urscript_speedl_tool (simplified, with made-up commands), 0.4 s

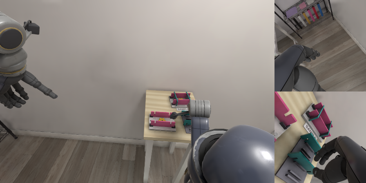R 310 535 457, 43 90 2, 4 -4 100, 12, tips 15 33 124, 24 61 125, 6 61 125, -10 40 65, -22 39 59. L -322 273 319, 22 96 19, 97 -20 -11, 96, tips 15 12 123, 21 -106 124, 4 -106 125, -13 -107 122, -28 -104 102. Base. Camera 609, 0 62 79, 100 0 0

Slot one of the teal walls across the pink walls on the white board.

right: speedl(in_tool([0.011, 0.002, 0.023, -0.01, 0.02, 0.01]), a=5)
right: rq_move(222)
right: set_thumb([0.000, 0.000, 0.000])
right: set_index([0.000, 0.000, 0.000])
right: set_middle([0.000, 0.000, 0.000])
right: set_ring([0.000, 0.000, 0.000])
right: set_little([0.000, 0.000, 0.000])
left: speedl(in_tool([0.000, 0.000, 0.000, 0.00, 0.00, 0.00]), a=5)
left: rq_move(0)
left: set_thumb([0.000, 0.000, 0.000])
left: set_index([0.000, 0.000, 0.000])
left: set_middle([0.000, 0.000, 0.000])
left: set_ring([0.000, 0.000, 0.000])
left: set_little([0.000, 0.000, 0.000])
set_base([0.000, 0.000, 0.000])
